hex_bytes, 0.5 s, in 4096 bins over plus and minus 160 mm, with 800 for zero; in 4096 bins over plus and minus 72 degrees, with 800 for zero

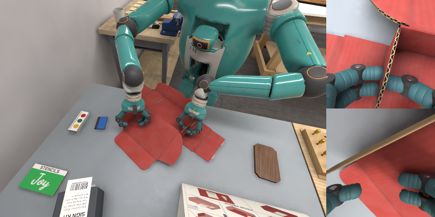R -118 556 357, -10 97 -21, 95 16 28, 44, tips 0 -31 129, 12 29 130, -12 30 131. L 119 585 342, -24 89 -40, -85 1 52, 0, tips 0 11 129, 12 -3 129, -12 -7 131. Base. Camera 607, 2 78 63, 100 -2 0

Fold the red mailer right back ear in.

9E58087CB7C98085E6A248008008008008238048008008007F180681F800800800FFF800800800800800800800800800800800800
